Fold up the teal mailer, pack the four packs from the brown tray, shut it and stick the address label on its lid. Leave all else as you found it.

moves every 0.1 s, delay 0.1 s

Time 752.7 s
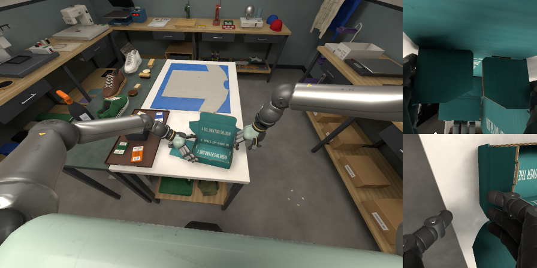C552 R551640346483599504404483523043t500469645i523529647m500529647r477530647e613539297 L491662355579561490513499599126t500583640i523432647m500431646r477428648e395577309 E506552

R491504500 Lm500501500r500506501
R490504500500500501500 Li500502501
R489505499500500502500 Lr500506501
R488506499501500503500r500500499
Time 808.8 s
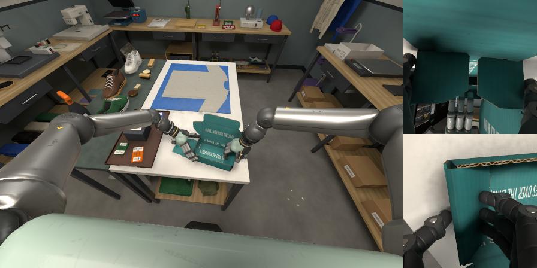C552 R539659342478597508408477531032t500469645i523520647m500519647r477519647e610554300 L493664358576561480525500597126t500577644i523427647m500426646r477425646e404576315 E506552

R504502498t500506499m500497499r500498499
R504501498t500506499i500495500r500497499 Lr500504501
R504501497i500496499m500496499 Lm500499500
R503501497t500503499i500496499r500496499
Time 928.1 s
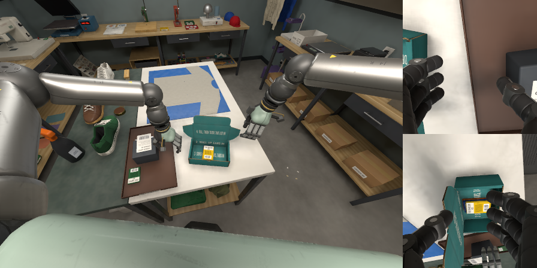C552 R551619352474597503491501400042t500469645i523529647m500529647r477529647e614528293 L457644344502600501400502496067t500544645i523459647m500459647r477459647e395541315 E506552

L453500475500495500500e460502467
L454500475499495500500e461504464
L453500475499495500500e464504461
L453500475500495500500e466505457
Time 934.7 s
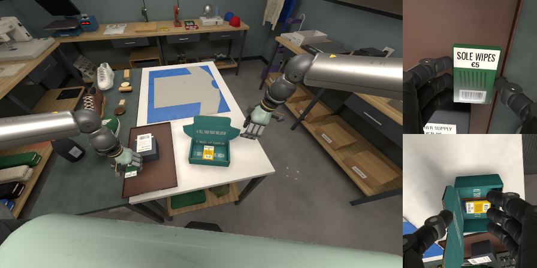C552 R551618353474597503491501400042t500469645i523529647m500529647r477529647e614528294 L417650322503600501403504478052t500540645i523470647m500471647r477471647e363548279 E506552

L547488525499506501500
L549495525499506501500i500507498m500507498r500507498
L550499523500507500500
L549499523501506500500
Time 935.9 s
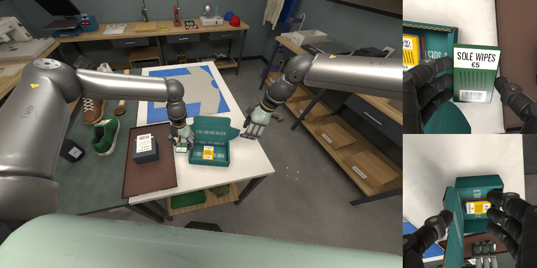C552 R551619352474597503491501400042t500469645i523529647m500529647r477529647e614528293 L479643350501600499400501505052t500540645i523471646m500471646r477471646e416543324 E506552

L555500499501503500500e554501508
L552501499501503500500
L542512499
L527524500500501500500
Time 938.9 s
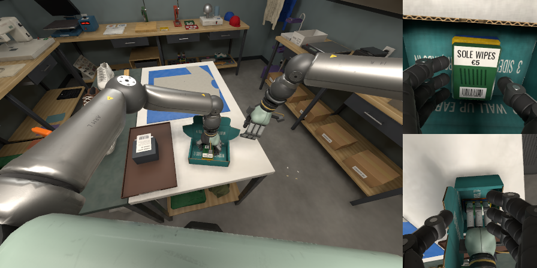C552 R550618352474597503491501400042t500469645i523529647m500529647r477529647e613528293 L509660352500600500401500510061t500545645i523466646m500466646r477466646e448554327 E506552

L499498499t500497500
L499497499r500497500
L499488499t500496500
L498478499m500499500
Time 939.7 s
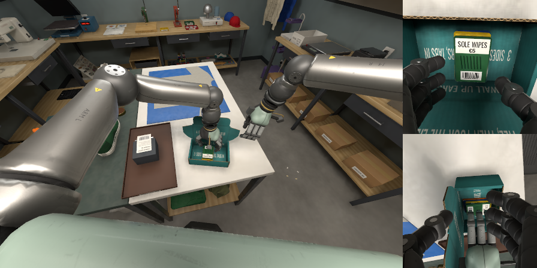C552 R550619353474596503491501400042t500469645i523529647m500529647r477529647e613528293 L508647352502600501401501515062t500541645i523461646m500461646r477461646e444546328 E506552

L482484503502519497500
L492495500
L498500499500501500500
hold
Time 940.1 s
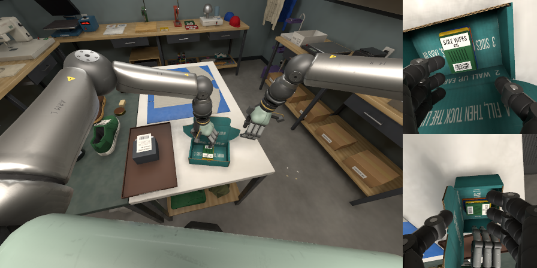C552 R551619353474597503491501400042t500469645i523529647m500529647r477529647e614528293 L502640353506600503408504538062t500541645i523461646m500461646r477461646e435540327 E506552

hold
hold
L499499498
hold
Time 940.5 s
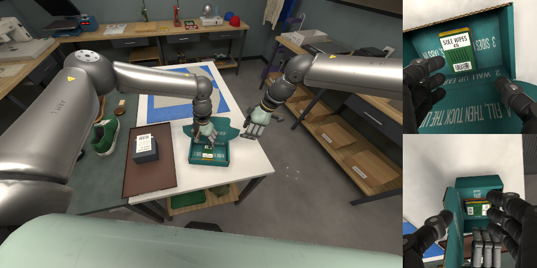C552 R550619352474597503491501400042t500469645i523529647m500529647r477529647e613528293 L502640353505600503408504538062t500541645i523461646m500461646r477461646e434540327 E506552

hold
hold
R497500506 L488493501502513498500t500497500i500503500m500503500r500503500
R494500514 L476485503503526496500t500494500i500505500m500505500r500505500
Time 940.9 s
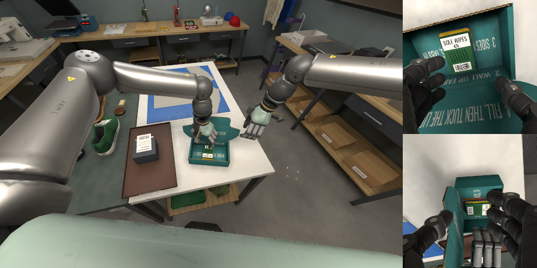C552 R550619353474597503491501400042t500469645i523529647m500529647r477529647e613528293 L502640353506600503408504540062t500541645i523461646m500461646r477461646e434540327 E506552

R491500518 L470482505504531496500t500491500
R490501518500501499500 L470482504504531496500t500495500i500505500m500505500r500505500e465482490
R494501515 L472482504503531495500t500495500i500505500m500505500r500505500
R497500511501501500500 L472482504503532496500t500496500i500505500m500505500r500505500
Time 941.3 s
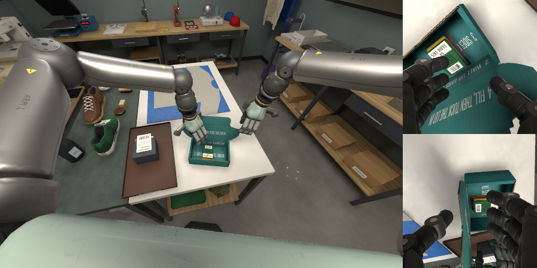C552 R548619361475597503490501400042t500469645i523529647m500529647r477529647e608528298 L490632355514599505436505577050t500535645i523467646m500466646r477466646e420533324 E506552

R498500505 L473482504504531496500i500501500m500501500r500501500
R499500501 L473482504504531496500t500489498i500505499m500505499r500505499
R500499499 L474482504504531496500t500499500i500501500m500501500r500501500
L475483506503530496500t500494499i500504500m500504500r500504500e484489489
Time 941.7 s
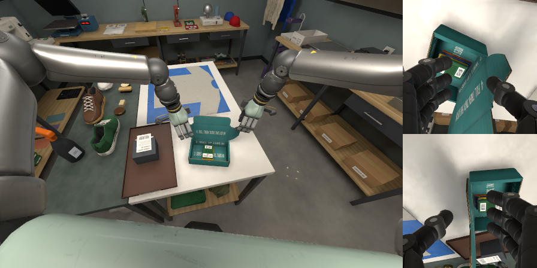C552 R547620363474597504490501401042t500469645i523529647m500529647r477529647e605529300 L478625357522598503478502598040t500528644i523471646m500471646r477471646e406528318 E506552

L484487515503524497500t500503501i500500501m500500501r500500501e497491496
L493492524502517498500e511495504
L502498525501508499500i500499500m500499500r500499500
L508500522
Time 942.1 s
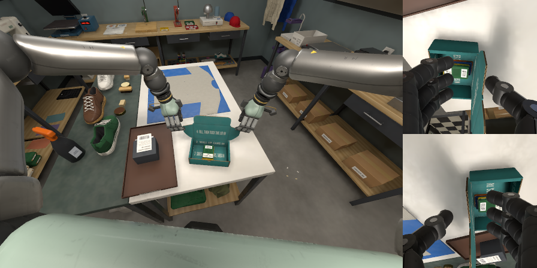C552 R547620363474597504490501401042t500469645i523529647m500529647r477529647e606529300 L473620365526596499510499600040t500529645i523472647m500471647r477471647e403524315 E506552

L506500512
hold
hold
hold
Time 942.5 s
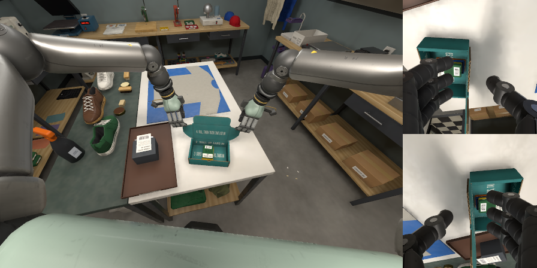C552 R547620363474597504490501401042t500469645i523529647m500529647r477529647e605529299 L474620370526596499510499599041t500530645i523471647m500471646r477471646e407524317 E506552

hold
hold
R500500500 L501500500500501500500
hold
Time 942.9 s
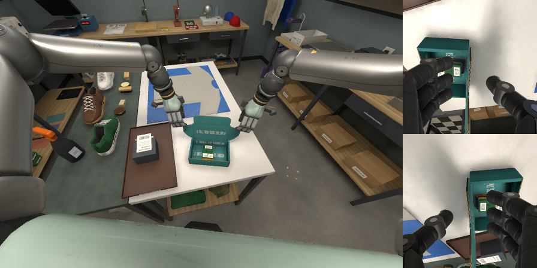C552 R547619363474597504490501401042t500469645i523529647m500529647r477529647e606529300 L474620370526596499510498599041t500530645i523471647m500471646r477471646e407524317 E506552

R499499499 L501500499500500500500
hold
hold
hold
R498508499t500503500i500496500m500496500r500496500 L502507499t500496500i500503500m500503500r500503500
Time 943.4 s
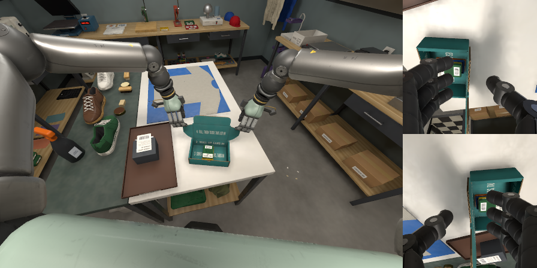C552 R547620363474597504490501401042t500469645i523529647m500529647r477529647e605529300 L475621370526596499511498599041t500530645i523471647m500471646r477471646e408525318 E506552

R497517500499499500500t500505500i500495500m500495500r500495500 L505517499500501500500t500495500i500505500m500505500r500505500
R496524500499498500500i500495500m500495500r500495500 L508524499499501500500t500495500
R495525501499498500500t500505500i500495500m500495500r500495500 L508525499499501500500t500495500i500505500m500505500r500505500
R495523500t500505500i500495500m500495500r500495500 L508522499t500495500i500505500m500505500r500505500
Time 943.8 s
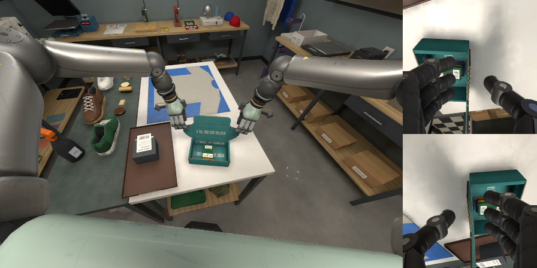C552 R546626364474597503491500400034t500473645i523525647m500525647r477525647e603533302 L477627370526596498511499599034t500526645i523475646m500475646r477475646e410528320 E506552

R497517500500499500500t500501500i500499500m500499500r500499500 L506518498500501500500t500497499i500501500m500501500r500501500
R498509499t500506498i500497499m500496499r500496499 L503509498t500490497i500505499m500505499r500505499
Rt500501500i500499500m500499500r500499500 L501502498t500499500i500500501m500500501r500500501
Rt500503500i500498500m500498500r500498500 Lt500495498i500503499m500503499r500503499
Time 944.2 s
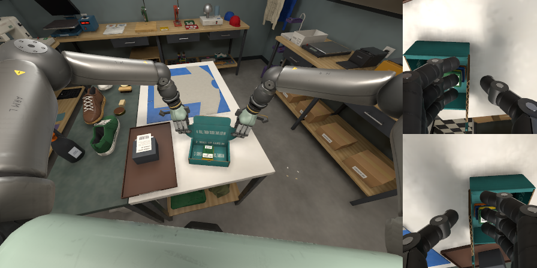C552 R544634364474597501493499400027t500477645i523521647m500521647r477521647e601537304 L479635370526596497513500599025t500521644i523479646m500479646r477479646e413533321 E506552

Rt500506498i500496499m500496499r500496499 Lt500503501i500500501m500500501r500500501
Rt500500501i500499500m500500501r500501500
Rt500499501i500501500m500501500r500501500
hold
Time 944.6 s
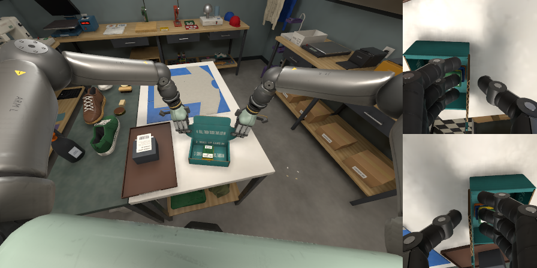C552 R544634364474597501493500400019t500481644i523518646m500518646r477518646e601537304 L480635370526596497513500599022t500520644i523480647m500480647r477480647e413533322 E506552

hold
Li500500499m500500499r500500499
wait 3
Rt500504500i500497500m500497500r500497500 Lt500497500i500503500m500503500r500503500
Rt500505500i500496500m500495500r500496500 Lt500496500i500504500m500504500r500504500
Rt500505500i500496500r500496500 Li500504500
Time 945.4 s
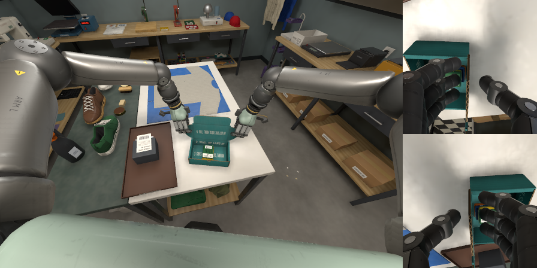C552 R544634364474597501493500400023t500479645i523520646m500520646r477519646e601537304 L480635370526596497513500599023t500521645i523481646m500480646r477480646e413533322 E506552

Rt500505500i500496500m500495500r500496500 Lt500496500i500504500m500504500r500504500
Rt500505500i500496500m500495500r500496500 Lt500496500i500504500m500504500r500504500
Rt500505500i500496500m500495500r500496500 Lt500496500i500504500m500504500r500504500
Rt500505500i500495500m500495500r500496500 Lt500496500i500504500m500504500r500504500
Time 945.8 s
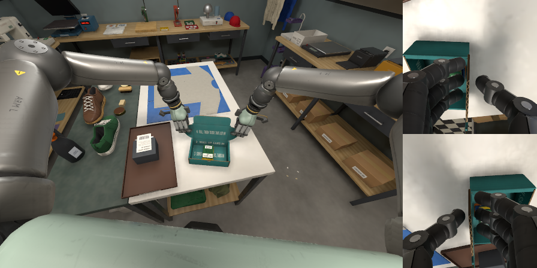C552 R544634364474597501493500400010t500485645i523514646m500513647r477514646e601537304 L480635370526596497513500599012t500516644i523486646m500486646r477486646e413533322 E506552

Rt500505500i500495500m500495500r500496500 Lt500496500i500504500m500504500r500504500
Rt500505500i500495500m500495500r500496500 Lt500496500i500504500m500504500r500504500
Rt500505500i500495500m500495500r500495500 Lt500496500i500505500m500504500r500504500
Rt500501500i500495500m500500499r500495500 Lt500496500i500505500m500504500r500504500
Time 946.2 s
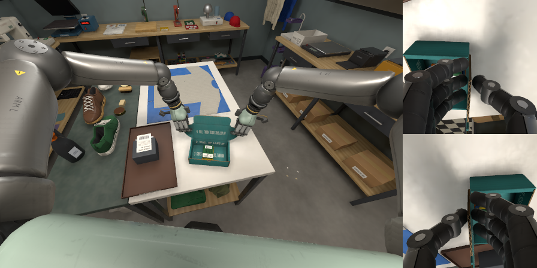C552 R544634364474597501493500400001t500490645i523509647m500508647r477509646e601537304 L480635370526596497513500599004t500512644i523490647m500490646r477490646e413533322 E506552

Rt500500499i500500499m500500499r500495500 Lt500496500i500505500m500505500r500504500
Rt500507497i500497499m500496499r500499499 Lt500499500i500501500m500500499r500499500
Rt500513494i500495498m500493498r500497498 Lt500495497i500503498m500502499r500502499
Rt500517492i500492497m500491497r500495497 Lt500489495i500505497m500504498r500505498
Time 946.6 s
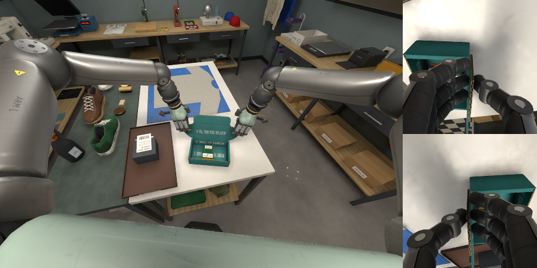C552 R544634364474597501493500400000t500490645i523508647m500508647r477507647e601537304 L479635370526596497513500599001t500511645i523492647m500492647r477492647e413533322 E506552

Rr500494497 Lt500486493i500508496m500507497r500507497
Rm500491496
Li500508497m500507497r500507497
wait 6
R499499494500519500500 L499498494500481500500
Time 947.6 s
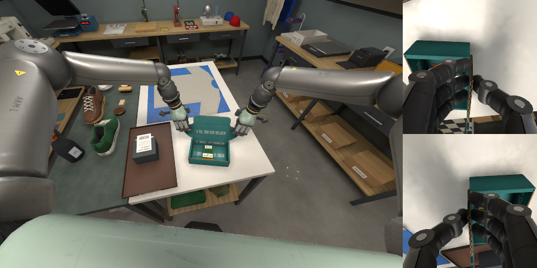C552 R544634364474597501493500400000t500492645i523508647m500507647r477507646e601537304 L480635370526596497513500599000t500509644i523493646m500493646r477493646e413533322 E506552

R497499490500537500500e516507491 L500498489500462500500e481505494
R496498487499541501500e514508492 L501498486499457499500
R496498488497538502500e507509496 L502499488497461499500
R495500490496536502500i500495498r500491496e502507499 L504500490495465499500
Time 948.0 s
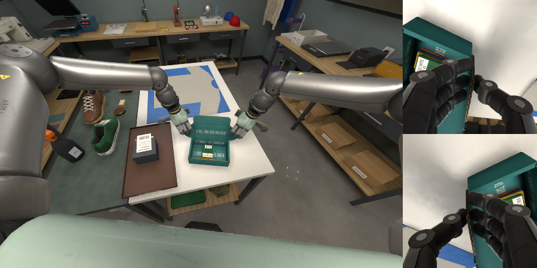C552 R543634362477597511453499412000t500492645i523506646m500507647r477509647e607539301 L480635367526596507470501595000t500509644i523494646m500493646r477491647e407535319 E506552

R494500492495534502500e499506501 L505500491495466499500i500504498r500510496
R493499493495532502500 L506499491495468499500
R492499492496532502500 L506499490495468498500
R491499492496531503500 L507499491495469497500
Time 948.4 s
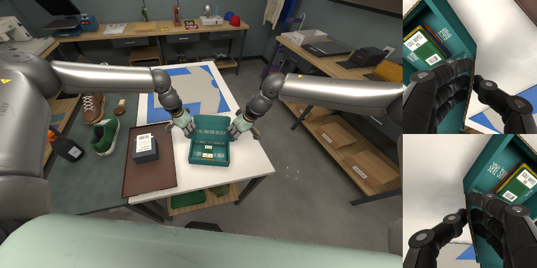C552 R541633358480597515416492446000t500492645i523506646m500507647r477509647e608541300 L481634364522597512427508568000t500509644i523495646m500493646r477491647e406537319 E506552

R491499494496530504500 L508499492496471497500
R490499495497529504500 L509499493496472497500
R490499496497527504500 L509499495496472496500e506504503
R490500497498525503500 L509500496498474497500
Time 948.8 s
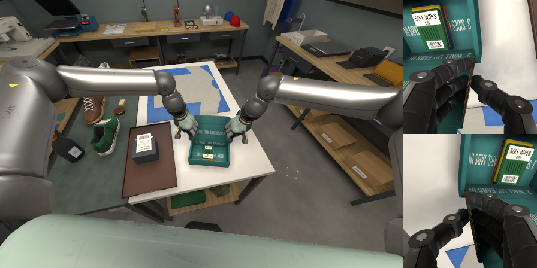C552 R537633356483597519401485493000t500492645i523506646m500507647r477509646e607545302 L485634361520597516405516525000t500509644i523494646m500493646r477492646e407541320 E506552

R490500497500524501500 L509500495500476499500
R490501495504521500500 L508501493504480499500
R492503493508517500500t500514494i500494497m500490496e495502503 L507503491508484498500i500507497r500508497
R494505489512509500500 L504505488512491498500
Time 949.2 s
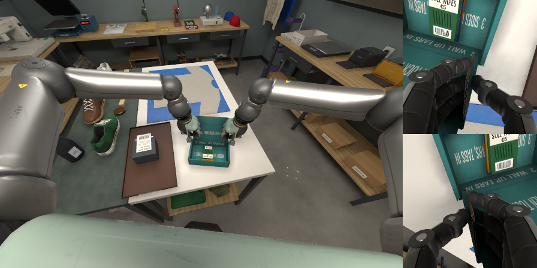C552 R533634355489596526405482525000t500492645i523507647m500507647r477507646e604547304 L488635359517595525402519494000t500509644i523493647m500493646r477494646e410542322 E506552

R496508485515502500500 L502508485515497498500
R497510484516498499500r500494498 L501510485516501498500r500505498
R498511485516497499500 L500512486516503498500
R498512486516496498500 L500513487515504499500
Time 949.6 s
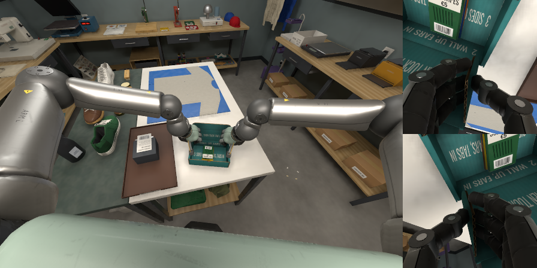C552 R532637351491587548406477524000t500492645i523508647m500507647r477506646e606550303 L489638355518587546403523494000t500509644i523493647m500493646r477495646e408546322 E506552

R499513488515496497500 L499513489515504500500
R500512490512495497500t500514493i500492496m500490495r500496498 L499513491513505500500e495514497
R501511492510495497500 L499512493510505501500i500509496r500503499e495510498
R501507496 L500508497e498506499
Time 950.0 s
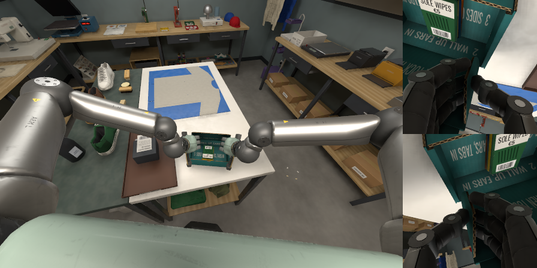C552 R532641347491576564404477513000t500492645i523508647m500507647r477506645e609556301 L488641351521575563403524505000t500509644i523492647m500493646r477495645e405552321 E506552

L500505499501501501500e499504500
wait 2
Rt500510496i500493497m500492497r500497499 L501502500t500485493i500512495m500508497r500506498
Rt500503499i500498499m500497499r500499500 Lt500477486i500516492m500513494r500510495
Rt500499500i500501500m500501500r500501500 Lt500475485i500517491r500511494
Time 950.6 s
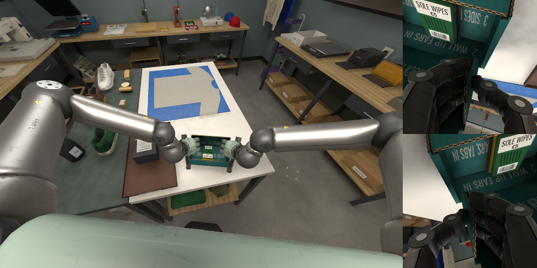C552 R532642346491574567403478512000t500492645i523508647m500507647r477506645e610558299 L488642350522573565403523507000t500508644i523492647m500493646r477495646e405554321 E506552

Li500517491m500514494r500511495
Rt500499500i500501500m500501500r500501500
Ri500501500m500501500r500502500
Rt500498499i500503500m500503500r500503500
